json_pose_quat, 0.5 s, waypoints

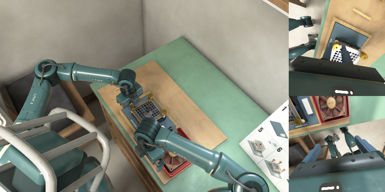R 286 -116 1008, 0 0 -100, -40 -91 0, 110. L 471 83 910, 1 0 -100, 97 -26 1, 29. Base. Camera 39 -272 1854, 45 30 -84, 51 -86 -3
{"right": {"position": [0.286, -0.116, 1.008], "rotation": [0.000, 0.978, -0.206, -0.001], "gripper": 0.110}, "left": {"position": [0.471, 0.083, 0.910], "rotation": [0.004, 0.794, 0.608, 0.003], "gripper": 0.029}, "base": [0.000, 0.000, 0.000]}

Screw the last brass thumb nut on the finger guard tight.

{"left": {"rotation": [0.003, 0.693, 0.721, 0.001], "gripper": 0.014}}
